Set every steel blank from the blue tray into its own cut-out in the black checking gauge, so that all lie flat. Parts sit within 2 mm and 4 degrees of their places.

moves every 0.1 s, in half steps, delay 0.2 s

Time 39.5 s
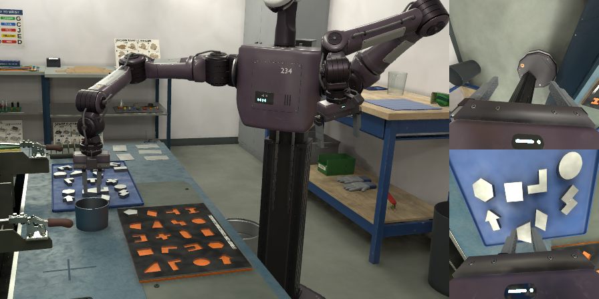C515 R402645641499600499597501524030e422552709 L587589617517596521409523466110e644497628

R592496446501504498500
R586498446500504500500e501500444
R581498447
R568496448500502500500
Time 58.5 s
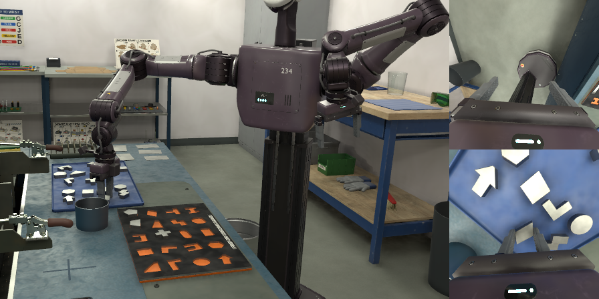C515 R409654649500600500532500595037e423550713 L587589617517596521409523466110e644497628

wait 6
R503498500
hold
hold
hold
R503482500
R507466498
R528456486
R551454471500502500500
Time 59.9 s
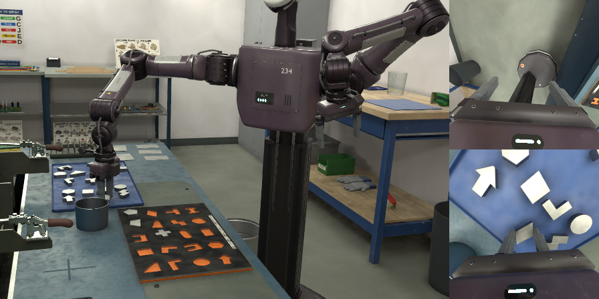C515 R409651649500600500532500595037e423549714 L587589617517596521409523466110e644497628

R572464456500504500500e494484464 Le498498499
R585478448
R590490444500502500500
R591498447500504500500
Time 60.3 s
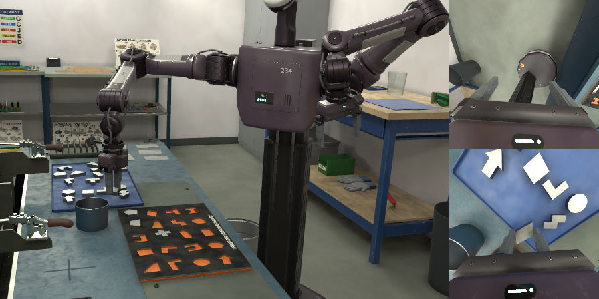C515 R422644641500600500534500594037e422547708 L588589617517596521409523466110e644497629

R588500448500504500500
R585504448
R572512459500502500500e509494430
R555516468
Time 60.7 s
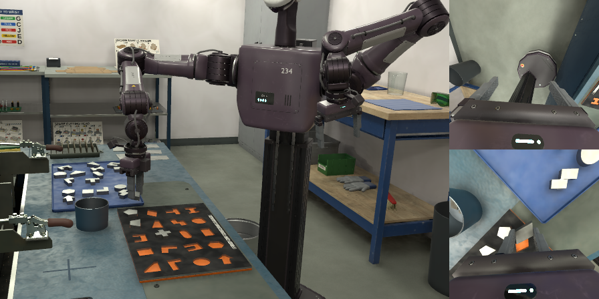C515 R439643631500600500536500593037e423546697 L587589617517596521409523466110e644497629

R530518482
R511518495
R502510501
hold
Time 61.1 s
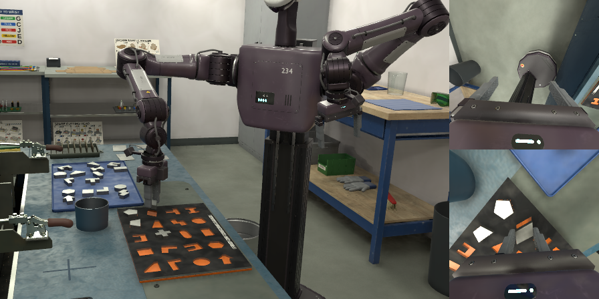C515 R451647623499600500536500593037e425546684 L588589617517596521409523466110e644497629

hold
hold
hold
hold
hold
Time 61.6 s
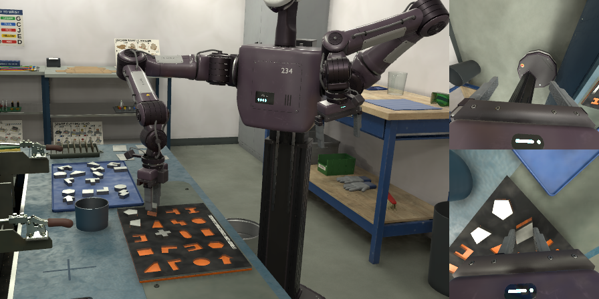C515 R451649623500600500536500593037e425547684 L588589617517596521409523466110e644497629

R499506502500502500500
R499514502
R500516503
R502512501
R502508501
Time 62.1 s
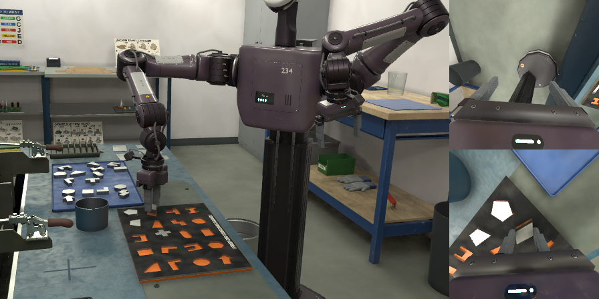C515 R451651623500600500537500593037e425548684 L588589617517596521409523466110e644497629

R500508503
hold
hold
hold
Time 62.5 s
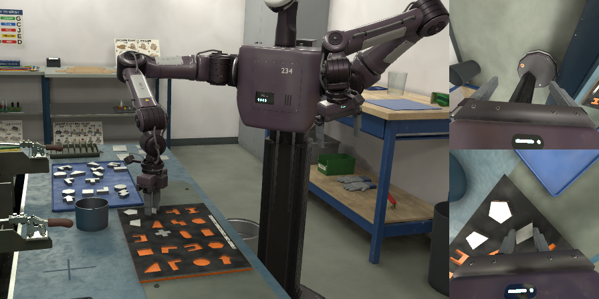C515 R451653623500600500537500593037e425549683 L588589617517596521409523466110e644497629

R502502501500500500510
R502502501500500500508
hold
hold
hold
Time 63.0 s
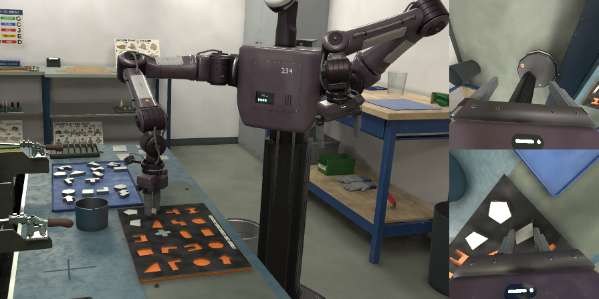C515 R451653623500600500537500593046e425549683 L588589617517596521409523466110e644497628

hold
hold
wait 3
R500486503
R498470506
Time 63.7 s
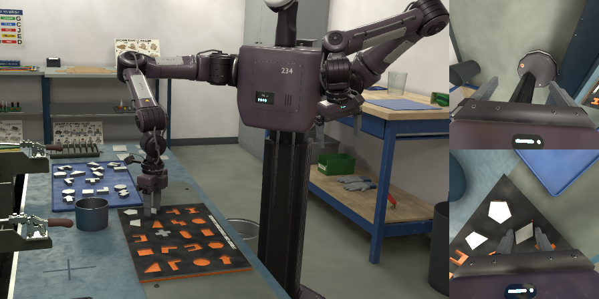C515 R451653623500600500537500593045e425549683 L588589617517596521409523466110e644497628

R484458528500504500500
R468456554500510500503
R456466574500512500500
R449480587500514500504
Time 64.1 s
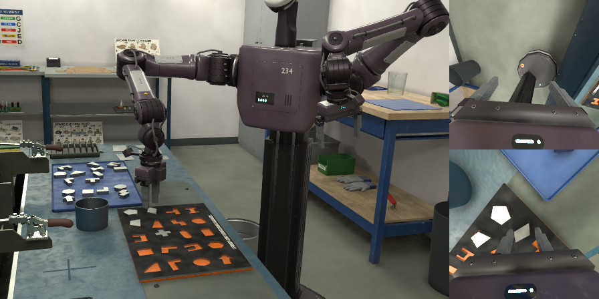C515 R448647627500600500539500592045e424547688 L588589617517596521409523466110e644497629

R447492590500516500500
R445496589500514500500
R445498589500514500500
R448500588500514500504
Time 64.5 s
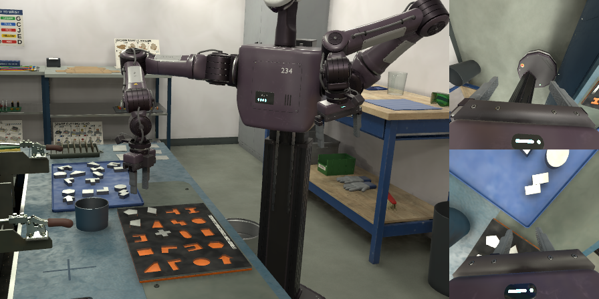C515 R434643648500600500550500586049e423549717 L587589617517596521409523466110e644497628

R447500590502514501500
R447498590502514501500
R448498588500516500500
R448500588500516500503e535496560
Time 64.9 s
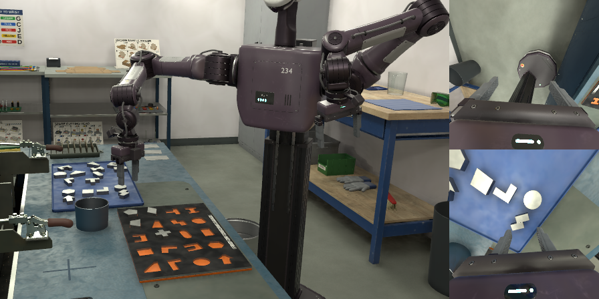C515 R422643668500600500559500580053e430552737 L587589617517596521409523466110e644497628

R448500588502514501500e531478550
R447498590502514501500e529466541 Le497500498
R445496589500514500500
R445496589500514500500
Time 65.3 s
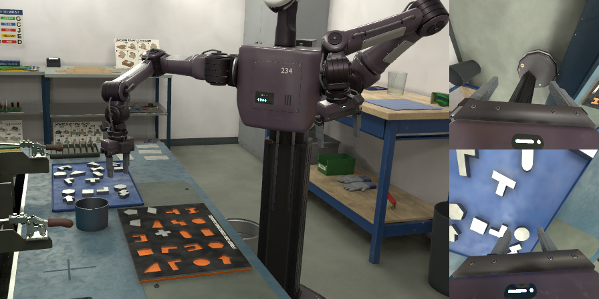C515 R410643687500600500568500573056e438548750 L587589617517596521409523466110e644497628

R446498587499514502500
R448500588500516503500
R447500590502516501500
R448504588500514500500e509500509
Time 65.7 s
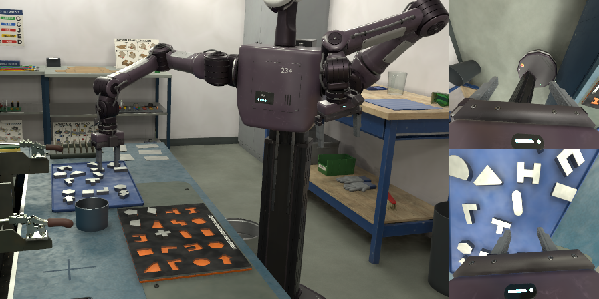C515 R397643707500600500576500565056e444545756 L587589617517596521409523466110e644497628

R453510582500512500500e502506501
R459514569500512500500
R475522544502508501500
R489524519
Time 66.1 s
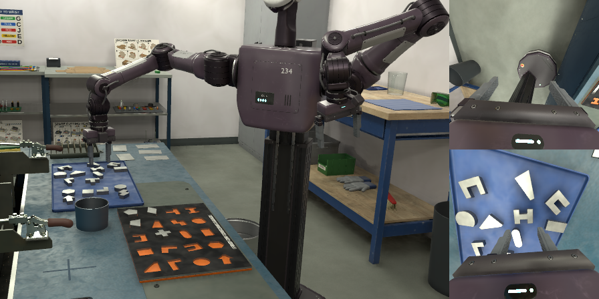C515 R387645723501600500582500558056e445545757 L587589617517596521409523466110e644497628

R498514506
hold
R503498500
hold
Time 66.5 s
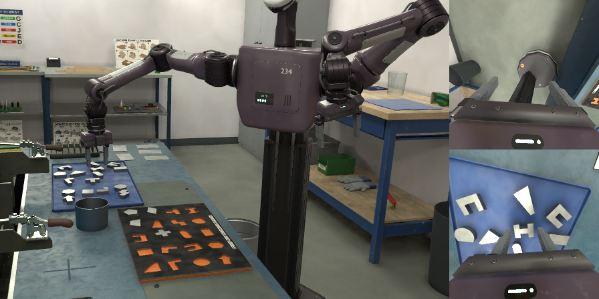C515 R384649727500600500583500556056e443546756 L587589617517596521409523466110e644498628

R503500500
R503508500
R502516497
R504516498
R503514500500502500460
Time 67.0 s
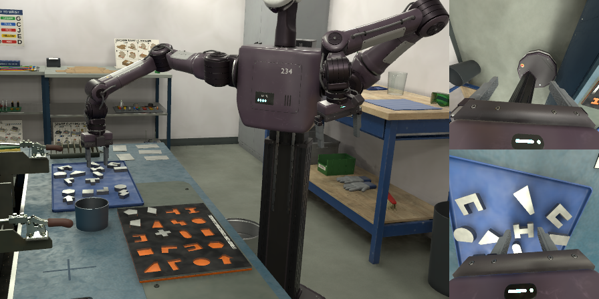C515 R384650727500600500583500556056e443546755 L587589617517596521409523466110e644498628

R502508501499502502460
R503502502499500502460
R502500501
R502498501500500500460
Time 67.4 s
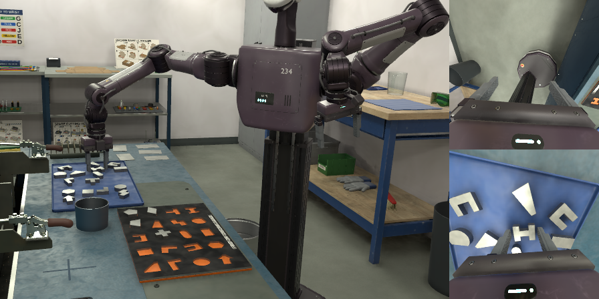C515 R384654726500600500583500555056e442547754 L587589617517596521409523466110e644498628

R502498501500500500490
R502498501500500500490
R502498501500500500490
hold
hold
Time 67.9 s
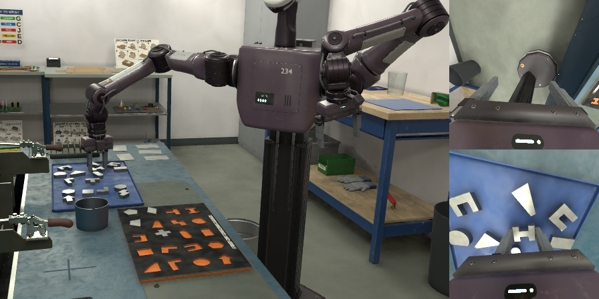C515 R384654726500600500583500555046e442547755 L587589617517596521409523466110e644498628

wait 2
R503482500
R506466495500498500500
R525456476500490500500
R544454450500478500500e517494517
R558466431500472500500e512500511
